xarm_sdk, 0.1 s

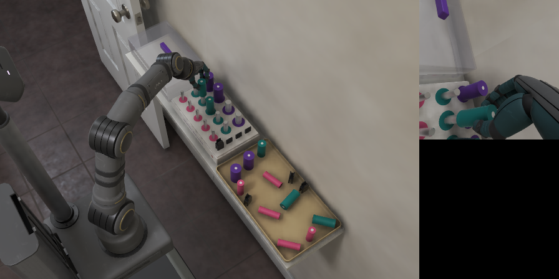R 508 236 142, 12 -20 -97, 88 48 1, 20, tips 13 22 104, 17 54 105, 3 55 105. Base. Camera 12 -651 1347, 28 48 -83, 83 -56 -4
arm.set_servo_cartesian([508.3, 236.1, 141.8, 179.4, 13.5, 118.8])
arm.set_gripper_position(209)
arm.move_thumb(12.7, 21.8, 104.1)
arm.move_index(17.5, 53.9, 105.1)
arm.move_middle(3.4, 54.6, 105.3)
base.move(0.0, 0.0, 0.0)

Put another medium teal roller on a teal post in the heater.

arm.set_servo_cartesian([508.8, 235.9, 133.4, 179.4, 13.4, 118.8])
arm.set_gripper_position(56)
arm.move_thumb(13.7, 34.7, 100.6)
arm.move_index(17.0, 45.3, 102.4)
arm.move_middle(3.8, 50.0, 103.8)
base.move(0.1, 0.1, 0.0)
